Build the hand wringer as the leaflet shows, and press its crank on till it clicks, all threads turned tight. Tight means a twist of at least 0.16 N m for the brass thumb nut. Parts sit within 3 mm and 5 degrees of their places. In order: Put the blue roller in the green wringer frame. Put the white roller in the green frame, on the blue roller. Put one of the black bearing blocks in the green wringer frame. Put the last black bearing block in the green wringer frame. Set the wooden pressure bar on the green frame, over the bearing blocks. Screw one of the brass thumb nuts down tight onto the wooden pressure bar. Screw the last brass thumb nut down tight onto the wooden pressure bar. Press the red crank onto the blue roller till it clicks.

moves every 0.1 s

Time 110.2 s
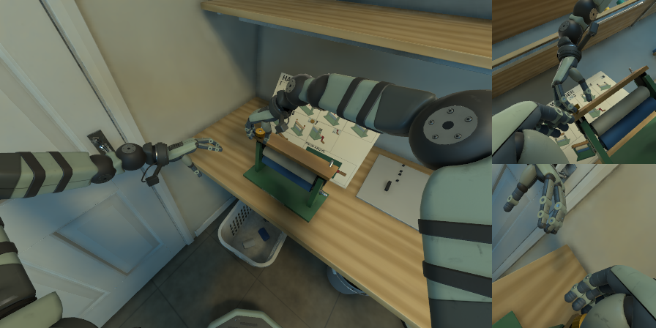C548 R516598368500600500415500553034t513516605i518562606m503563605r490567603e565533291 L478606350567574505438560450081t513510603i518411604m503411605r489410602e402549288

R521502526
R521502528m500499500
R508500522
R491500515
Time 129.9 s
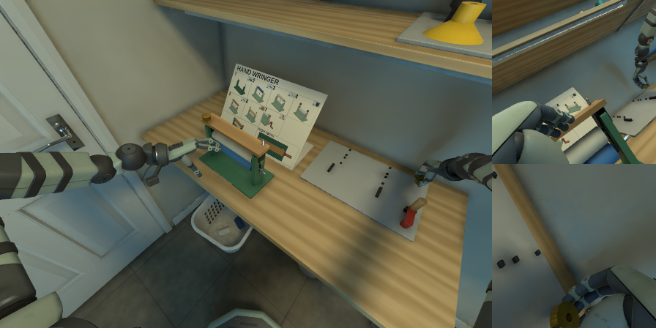C548 R656636354500600500542500591025t513519604i518556606m503557605r490550602e613558277 L477607350567574505438560450081t513510603i518411604m503411605r489410602e401549287

R447483497500486500500t501514497i499490498
R439483497501486500500e495467489
R438483497501487500500i499490497e494472490
R438483498500487500500e491476494
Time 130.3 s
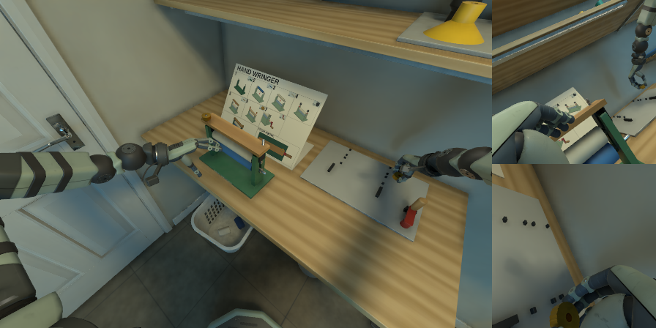C548 R632629354500600501524499597024t513520604i518556606m503557605r490550602e611544271 L477606350567574505438560450081t513510603i518411604m503411605r489410602e401549287

R438483499500487500500
R438482500500487500500
R438482500500486501500
R439481501500486501500
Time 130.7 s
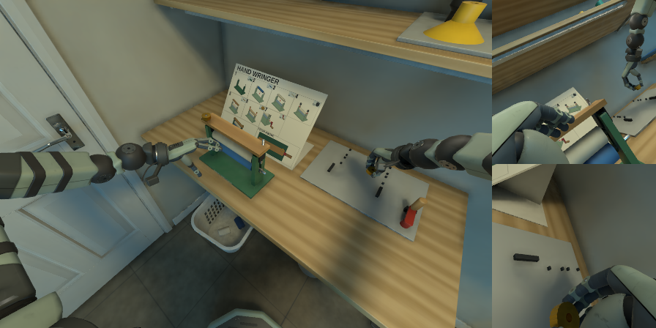C548 R606622354500600501504499600024t513520604i518556606m503557605r490550602e605534270 L477606350567574505438560450081t513510603i518411604m503411605r489410602e401549287

R439480501500485500500
R440478501500485500500
R440477502500484500500
R441476503500483500500
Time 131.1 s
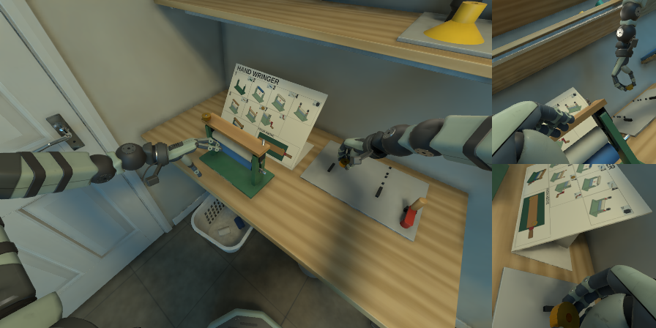C548 R581613356500600501482499598024t513520604i518556606m503557605r490550602e597527271 L477606350567574505438560450081t513510603i518411604m503411605r489410602e401549287

R441475504500483500500
R442475505500482500500
R443474506500481500500
R444473507500480500500
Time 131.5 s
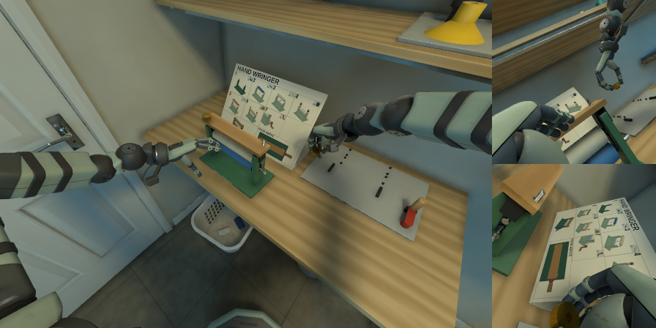C548 R557603359500600501456499590024t513520604i518556606m503557605r490550602e587522274 L477606350567574505438560450081t513510603i518411604m503411605r489410602e401549287

R444473507500479501500
R444474508500478500500
R445475509500477500500
R448481508499478500500
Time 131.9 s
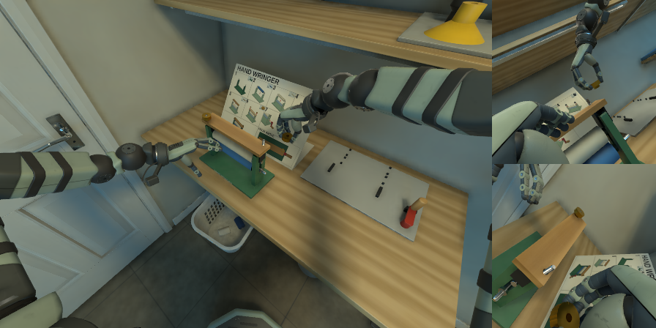C548 R533592363500600500430500571024t513520604i518556606m503557605r490550602e576522280 L477606350567574505438560450081t513510603i518411604m503411605r489410602e401549287

R455489506499480500500
R465497503500484500500
R475502501500488500500
R487503499500493500500
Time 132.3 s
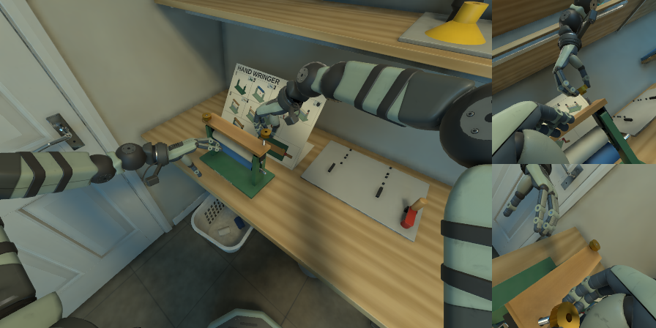C548 R519592364501600499416501554024t513520604i518556606m503557605r490550602e567527286 L478607350567574505438560450081t513510603i518411604m503411605r489410602e402549287

hold
hold
hold
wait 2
R503499499
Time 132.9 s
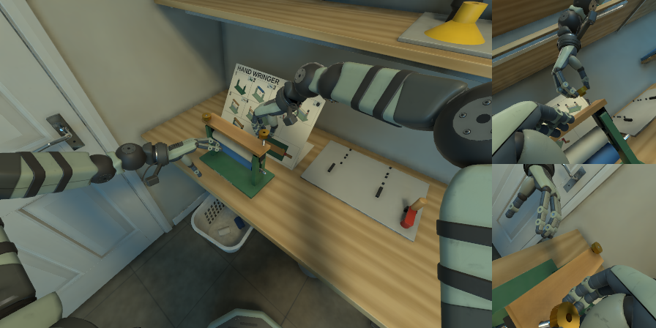C548 R519592365501600499416501554024t513520604i518556606m503557605r490550602e566528287 L478606350567574505438560450081t513510603i518411604m503411605r489410602e401549287

hold
hold
hold
R501500498500500501500t500514496
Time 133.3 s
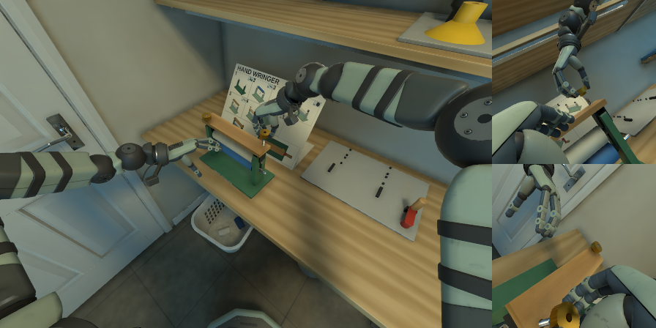C548 R519592365501600499416501554024t513520604i518556606m503557605r490550602e567528287 L478606350567574505438560450081t513510603i518411604m503411605r489410602e401549287

R501502498500500502500
R501504498500500503500
R501505498
R501505498
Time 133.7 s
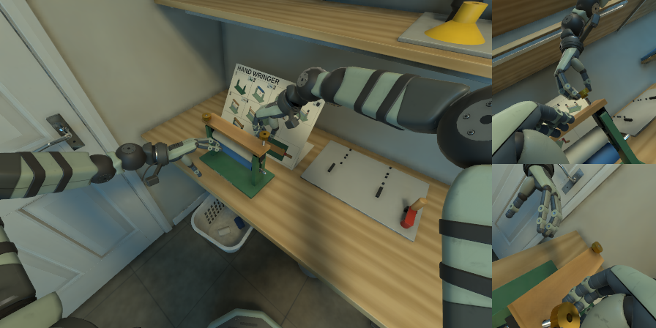C548 R519594364498600499416498554024t512520604i518556606m503557605r490550602e568529287 L478606350567574505438560450081t513510603i518411604m503411605r489410602e401549287

R501505498
R500505498
R501506498
R501505499
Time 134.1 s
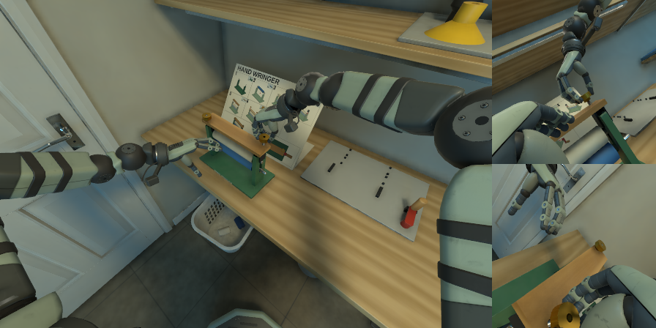C548 R519596364498600499416499554024t512520604i518556606m503557605r490550602e568529288 L478606350567574505438560450081t513510603i518411604m503411605r489410602e401549287

R502504499
R501503499
R501502499
hold
hold
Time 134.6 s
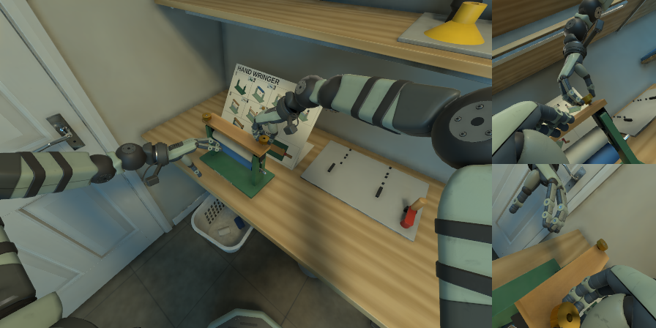C548 R519598364498600499416498554024t512520604i518556606m503557605r490550602e568530288 L478606350567574505438560450081t513510603i518411604m503411605r489410602e401549287

R502500500500501499500t501511498i500492498
R503500501500501497500t500504499i500497499m500499499
Rt500499500i500501500m500501500
R500500499r500501500
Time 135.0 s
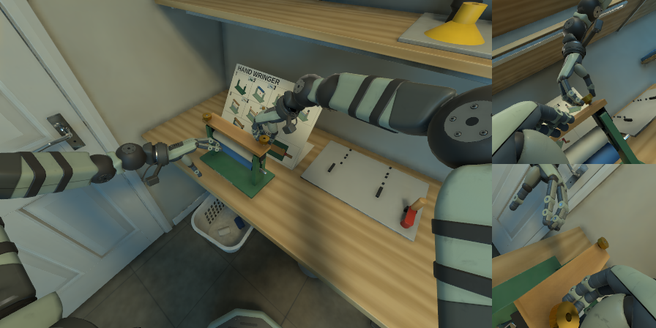C548 R520598365500600499416501554027t513518604i518557606m503558605r490550602e567530289 L478606350567574505438560450081t513510603i518411604m503411605r489410602e402549287

R489500490t499500500i499501500m500501500r500502500
R480499481t499500500m500502500e495493495
R491498476t500499500i500503500m500503500r500503500
R511498480t500497500i500504500m500505500r500504500
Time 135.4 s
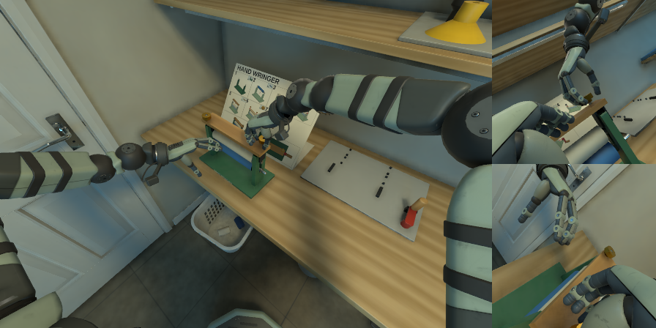C548 R515597358500600499416501554030t512517604i518559606m503560605r489555603e567526285 L478606350567574505438560450081t513510603i518411604m503411605r489410602e402549286

R521499497t500498500i500505500r500505500
R523501515m500502500r500501499
R524501526r500495498
R521501527r500491497
